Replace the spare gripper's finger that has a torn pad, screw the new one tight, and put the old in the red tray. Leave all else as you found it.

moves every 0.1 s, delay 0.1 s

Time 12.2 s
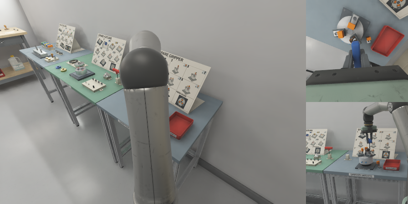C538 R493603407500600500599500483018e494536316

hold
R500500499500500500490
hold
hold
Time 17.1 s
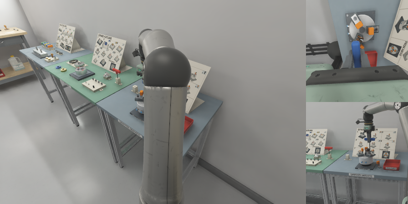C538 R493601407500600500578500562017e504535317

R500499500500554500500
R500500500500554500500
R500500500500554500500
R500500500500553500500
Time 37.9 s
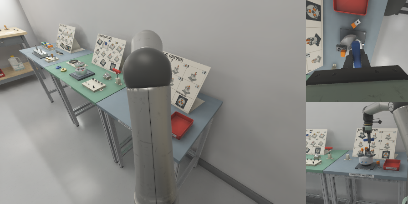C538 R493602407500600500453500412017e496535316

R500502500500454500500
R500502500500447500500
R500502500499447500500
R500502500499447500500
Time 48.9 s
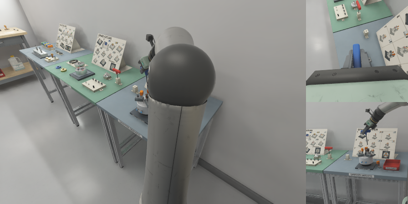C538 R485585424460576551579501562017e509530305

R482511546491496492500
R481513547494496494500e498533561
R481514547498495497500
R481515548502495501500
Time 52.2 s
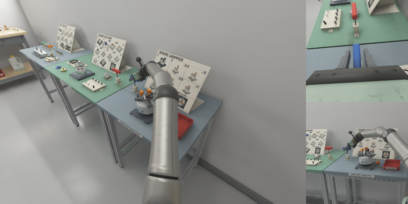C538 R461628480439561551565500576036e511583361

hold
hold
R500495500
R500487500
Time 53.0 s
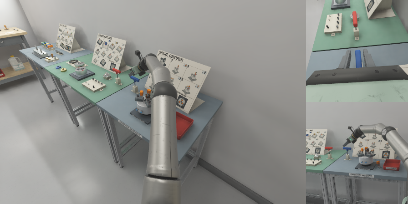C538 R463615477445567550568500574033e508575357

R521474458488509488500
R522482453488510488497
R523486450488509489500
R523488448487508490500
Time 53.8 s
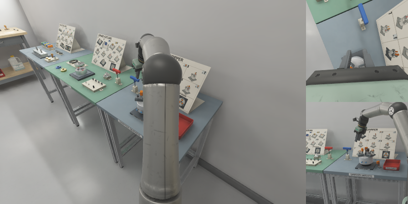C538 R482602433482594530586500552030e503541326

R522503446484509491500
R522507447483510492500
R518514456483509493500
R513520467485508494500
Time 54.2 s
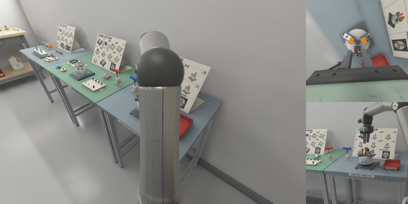C538 R492605411496600509592500539027e501535317

R507520482490505496500
R502516494
hold
R499502500
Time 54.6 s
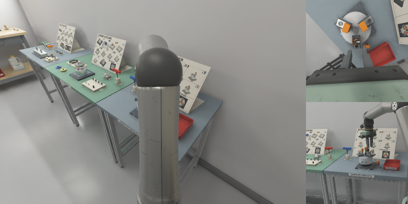C538 R493611406500600500594500535027e501536317

hold
R500501500
R500501500
R500504500
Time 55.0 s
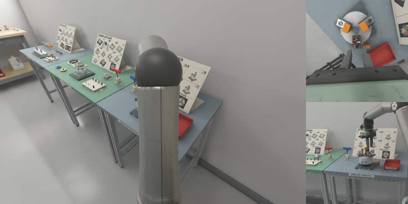C538 R493611406500600500594500535027e501536318

R500508501499500499500
R500514501
R499520501500501500500
R500520500
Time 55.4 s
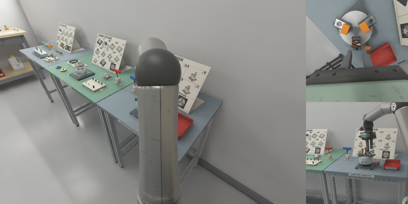C538 R493618407500600499594500534027e501537320

R500517500
R500512500
R500509500
hold
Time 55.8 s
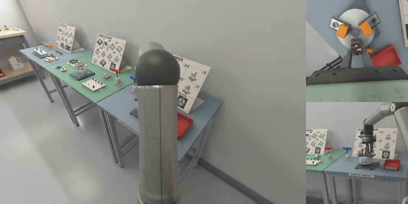C538 R493624407500600500594500534027e500538321

R500501500
R500500500500500500473
hold
hold
hold
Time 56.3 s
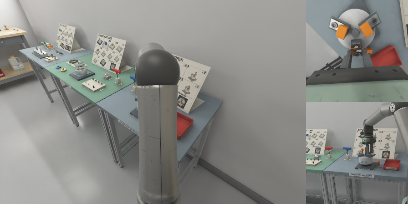C538 R493624407500600500594500534026e500538321

hold
hold
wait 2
R500494500
R500486500
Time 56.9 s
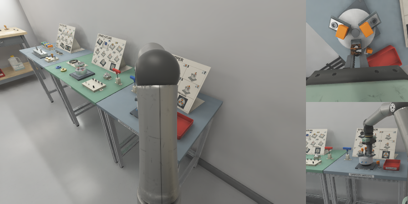C538 R493624407500600499594500534012e500538321

R500475500
R502469498500501500500
R514480490500508500500
R526499482500515500500
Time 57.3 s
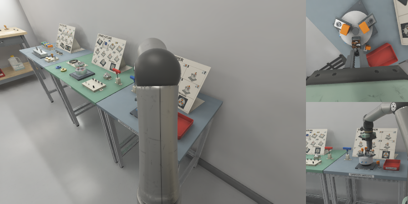C538 R494613406500600500595500532012e501535317

R529520480500516500500
R526536481500514500500
R519541486500511500500
R512536491500508500500
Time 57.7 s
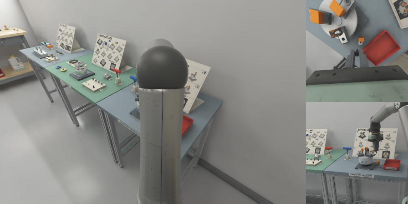C538 R506624397500600500600500509012e503534313

R505527496500505500500e505503506
R502517499
R501507500
hold
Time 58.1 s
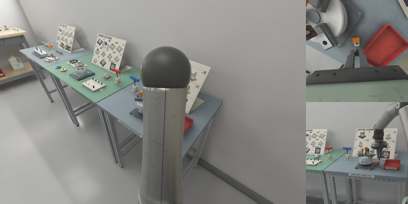C538 R509634396500600500600500503012e504535315

hold
R499504500
R499509500
R500516501
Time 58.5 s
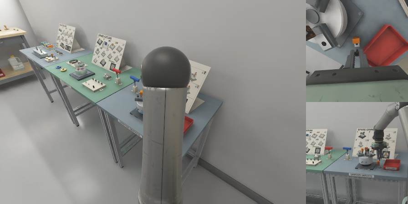C538 R508635396500600500600500503012e504535316

R500522501
R499522500
R500519500
R500514500
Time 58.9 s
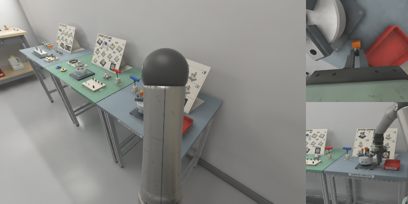C538 R508643396500600500600500503012e505537319

R500509500
R500504500
hold
R500500500
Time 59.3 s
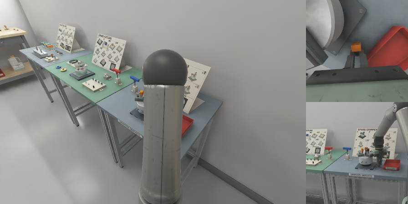C538 R508648396500600500600500503012e505538322

hold
hold
R500503500
R500506500500500500512
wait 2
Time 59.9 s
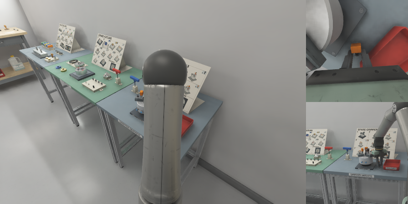C538 R508649396500600500600500503024e505538322

hold
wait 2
R500495500
R500487500
R500476500
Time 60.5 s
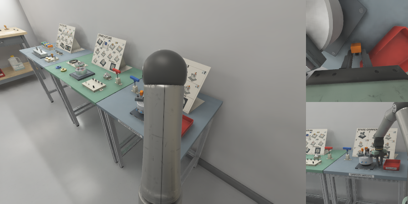C538 R508648396500600500600500503024e505538322

R500468500500502500500
R499470499499515500500
R498477498497529500503
R497480498495535501500
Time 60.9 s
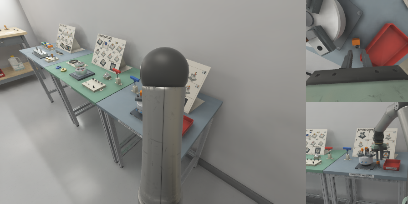C538 R508636396500600500600500493024e504535316

R496481497494536502503
R495483496493535504500
R493484496493535505500
R493484497493535507500
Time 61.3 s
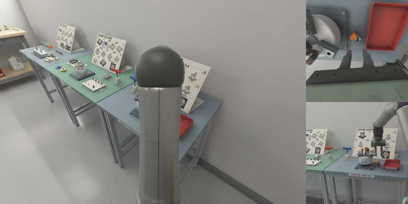C538 R506627394493599491577500437030e502535316

R492485497494534508504
R492486498495534509500
R491486499495534511500
R492486500497534513500
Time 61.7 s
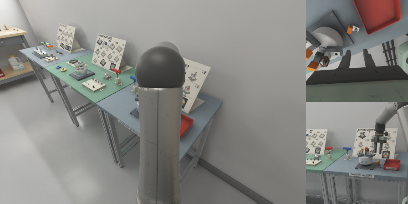C538 R502620393475596491534500406034e503534314

R492487501498534513500
R491488502500533514500
R492489504502533514503
R493489505504533514500
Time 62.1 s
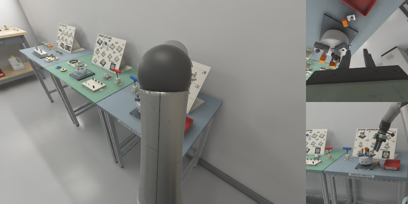C538 R498614394454589509482500402034e504530305

R493490506506532514500
R495491508509532514500
R496493509511532513500
R496495510512532512500
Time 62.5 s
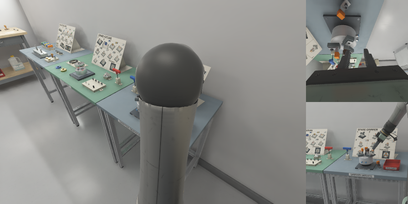C538 R496610397449575543436500423037e504527292

R497496511513530510500
R498499510512525507500
R499502508510520505500
R500505508507514503500
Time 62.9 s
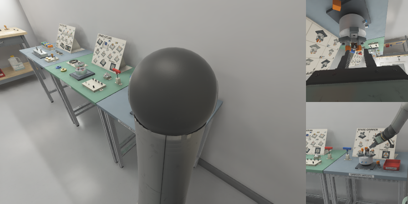C538 R495609402465558574410500457037e503526284

R499507508503507501500
R497507507
hold
R500500501
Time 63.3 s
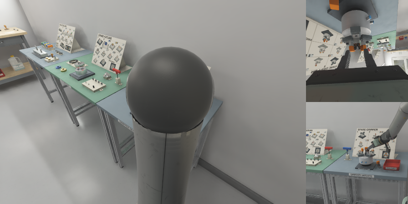C538 R494612405471554579406500466037e503526286

hold
hold
R499502503
R497504506
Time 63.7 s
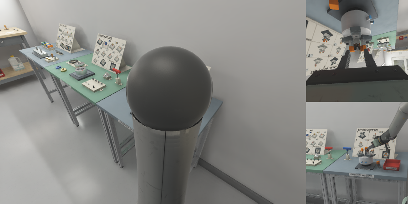C538 R494612405471554579406500466037e503526287

R495508512
R494511515
R494511516
R495509514
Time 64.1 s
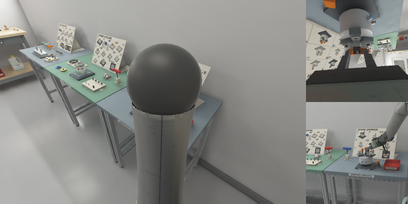C538 R492616411471554579406500466037e502528295

R496507510
R497504506
R499501503501500501500
hold
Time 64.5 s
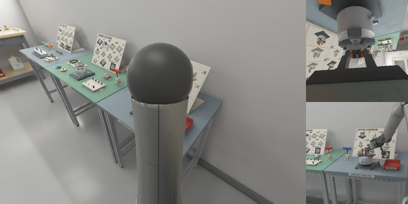C538 R490618415471553579406500465037e501529299

R501501500500500500500
R500500499500500500463
R500500500
hold
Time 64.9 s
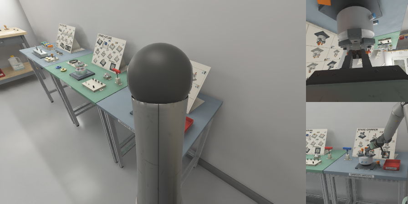C538 R490619414471553579406500465021e501529299

hold
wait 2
R500495500
R501489499
R504480498500501500500
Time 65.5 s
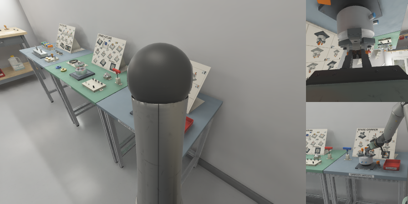C538 R490617414471553579406500465021e501528298

R510474496500503500500
R524480488500506500500
R539491482500508500500
R545502480500507500500
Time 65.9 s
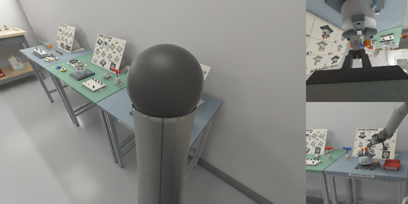C538 R499608411476553581404500472021e503526288

R545511480500507500500
R544518480500507499500
R542522480500507499500
R539527482500507500500
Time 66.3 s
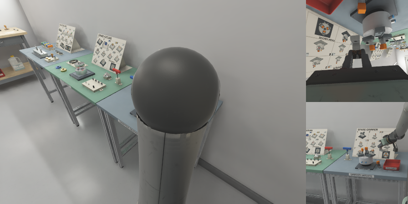C538 R518614401485553583402500482021e505526286

R534531484500506500500
R525532489499505500500
R515530493499504500500e507505523
R507522497500503500500
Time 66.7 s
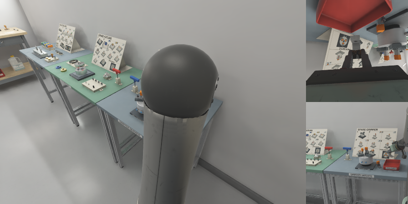C538 R532628395492554584400500491021e508528296

R502513499
R499506500
R500502500
hold
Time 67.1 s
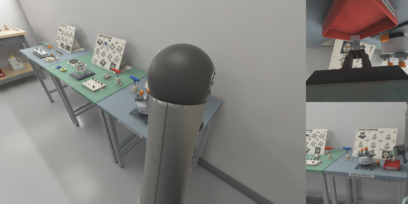C538 R533633395494553584400500493021e509529299

hold
R500506500
R500513500
R500520500
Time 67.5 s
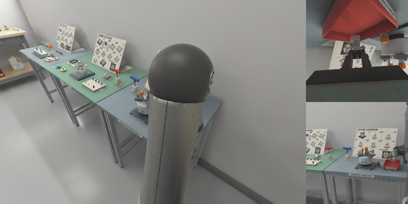C538 R533636395494553584400500493021e509530302

R499524500
R499520500
R500513500500500500519
R500506500
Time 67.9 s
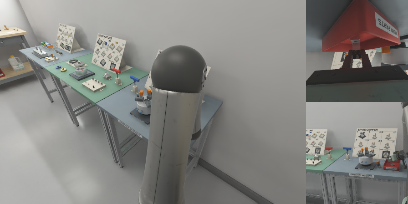C538 R532644395494553584400500493021e510533311

R500502500
hold
hold
hold
R500495498
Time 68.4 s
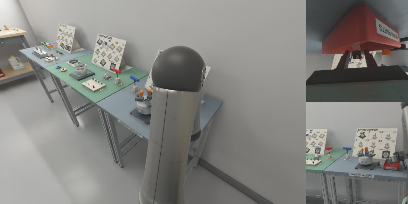C538 R533645395494553584400500493040e510533312

R500489496
R500481492499498500500
R499475491497495499500
R495477493493489499500
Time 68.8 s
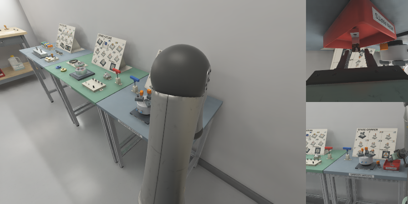C538 R532637392491555583401500489040e509529301

R490483497489483498500
R489487500487481497500
R485488502486478495500
R483490503485475493497
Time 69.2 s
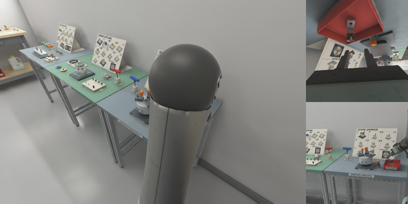C538 R527630392472570566408500461040e509528295

R481492505485474491500
R480493506485472489500
R480495508485471487500
R480497509486472486500
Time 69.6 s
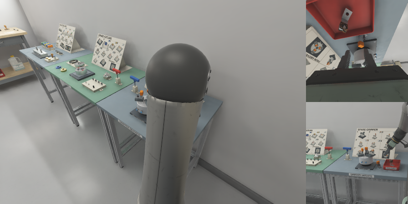C538 R519626394464585538429501430037e508529300

R481499510489471484500
R483501511491471483500
R485505511493471483500
R487508510495472482500
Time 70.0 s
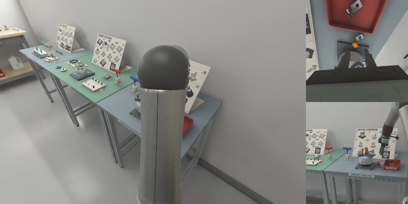C538 R511627399480598506472500404037e502534315

R491512508497475483500
R495516506498479486500
R499516503499487491500
R499514501
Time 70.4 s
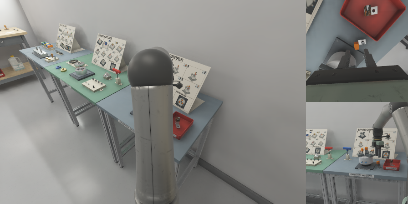C538 R508633402500600499503499400037e497537320

R500509500501499500500
hold
hold
hold
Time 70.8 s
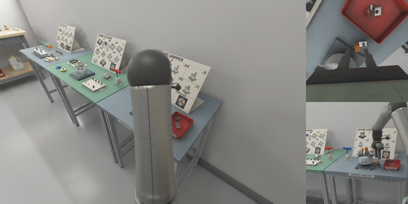C538 R508635402500600500504500400037e497538321

R500505500
R500510499500501500500
R500516500
R500519500
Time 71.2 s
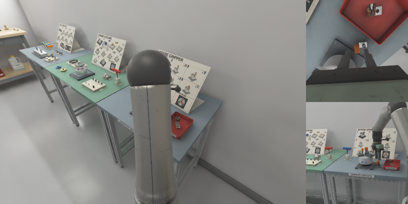C538 R508640402500600500503500400037e496539323

R500517500
R500512499
hold
R500501500
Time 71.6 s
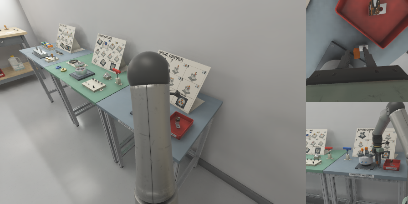C538 R508645402500600500503500400037e496540325

R500500500500500500463
hold
hold
hold
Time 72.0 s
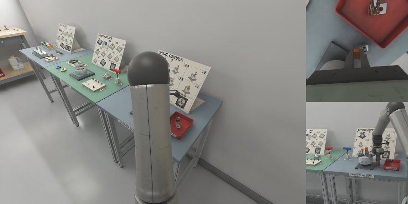C538 R508645402500600500503500400015e496540325

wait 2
R500494500
R500487500
R500475500e504494490
R499465501500499500500e504492487
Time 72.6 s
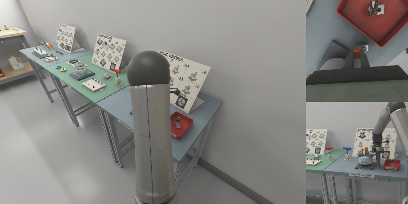C538 R508639402500600500503500400015e497538322

R498455501500497499500e502491485
R495450503501496499500
R491448505501495498500
R486449508501493498500
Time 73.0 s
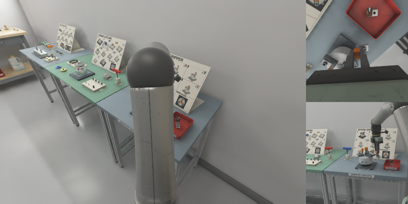C538 R506617403502600502509501400015e497535315

R479454511502490498500
R474461514503488497500
R471481516504486497500
R473503515504486497500
